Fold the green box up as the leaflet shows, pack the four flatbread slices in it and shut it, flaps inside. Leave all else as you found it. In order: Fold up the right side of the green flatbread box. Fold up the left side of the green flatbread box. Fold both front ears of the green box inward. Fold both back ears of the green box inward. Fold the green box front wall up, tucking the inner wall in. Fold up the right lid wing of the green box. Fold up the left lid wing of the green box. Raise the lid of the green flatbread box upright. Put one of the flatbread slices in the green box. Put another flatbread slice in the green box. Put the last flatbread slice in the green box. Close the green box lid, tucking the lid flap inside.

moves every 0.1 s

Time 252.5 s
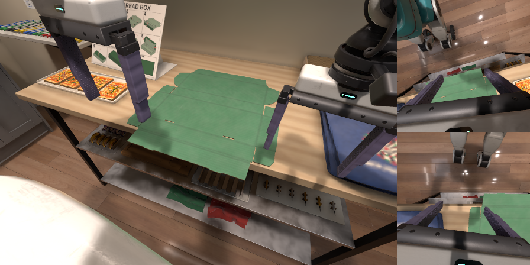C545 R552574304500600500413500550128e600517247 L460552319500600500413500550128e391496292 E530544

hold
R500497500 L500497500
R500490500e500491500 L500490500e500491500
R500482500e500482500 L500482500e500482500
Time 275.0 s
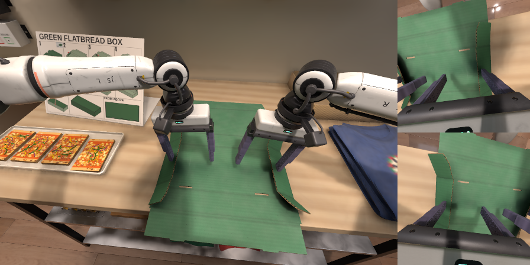C545 R542607322486599503402486511108e611539276 L494605327512599500401512510108e415534304 E505545

hold
hold
hold
hold
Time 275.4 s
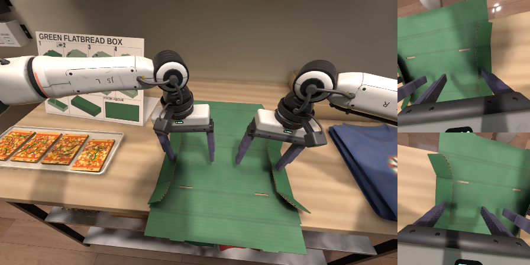C545 R542607322486599503402486511108e611539275 L494606327512599499401512510108e415534304 E505545

hold
hold
hold
hold
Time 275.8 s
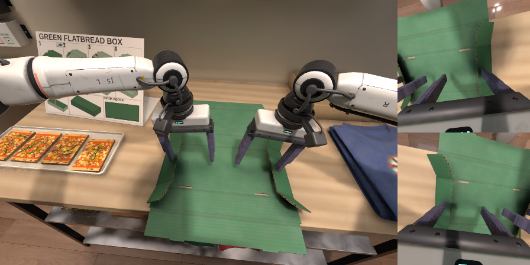C545 R542607322486599503402486511108e611539275 L494606327513599499401513510108e415534304 E505545

hold
hold
hold
hold
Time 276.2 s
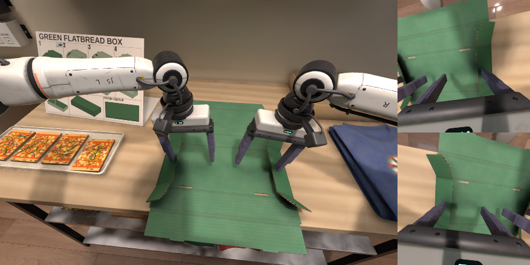C545 R542607322486599503402485511108e611539275 L495606327513599499401513510108e415534304 E505545

hold
hold
hold
hold
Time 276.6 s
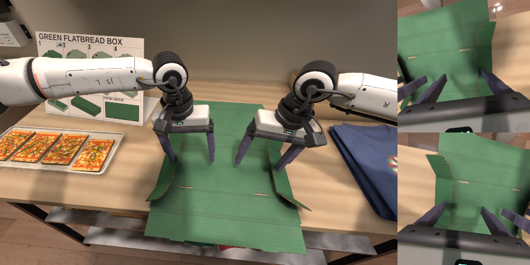C545 R542607322485599503402485511108e611539275 L495606327513599499401513510107e415534304 E505545

hold
hold
L502514501
hold
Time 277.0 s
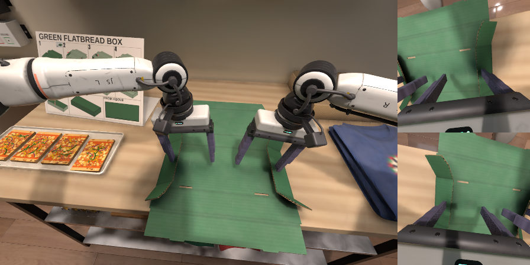C545 R542607322485599503402485511108e611539275 L495606327514599499401514510107e415534304 E505545

hold
hold
hold
hold
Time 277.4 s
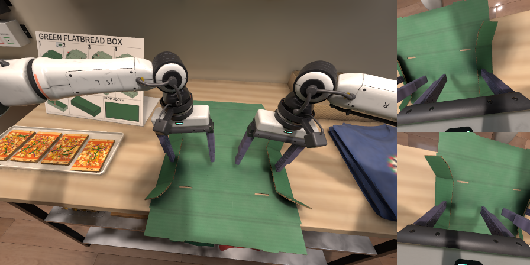C545 R542607322485599503402485511108e611539275 L495606327514599499401514510107e415535304 E505545

hold
hold
hold
hold
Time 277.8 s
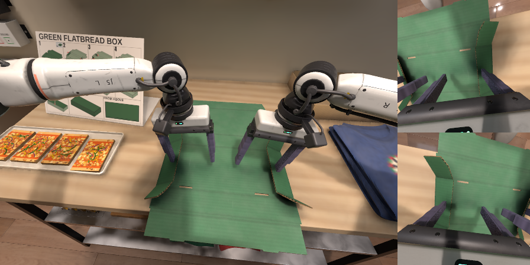C545 R542607322485599503402485511108e611539275 L495606327514599499402514510107e415535304 E505545

hold
hold
hold
hold
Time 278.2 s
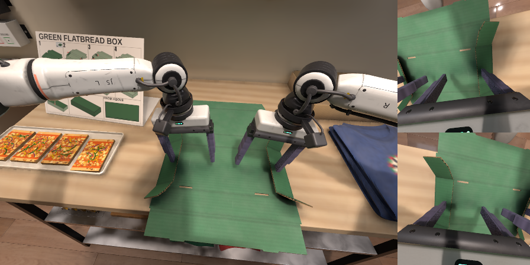C545 R541607322485599503402485511108e611539275 L495606327514599499402514510107e415535304 E505545

hold
hold
L501513501
hold
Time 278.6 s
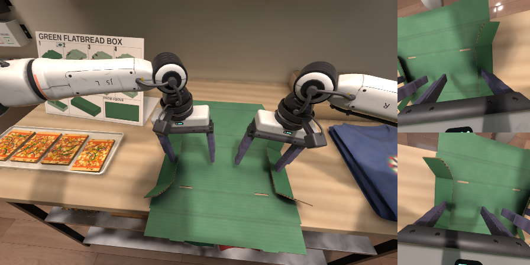C545 R541608322485599503402484511108e611539275 L495606327514599499402514510107e415535304 E505545

hold
R500499500499500500500 L500503501500500498500
R503489500499500498500 L498494501500500501500
R508485499500499498500 L493488502500501501500
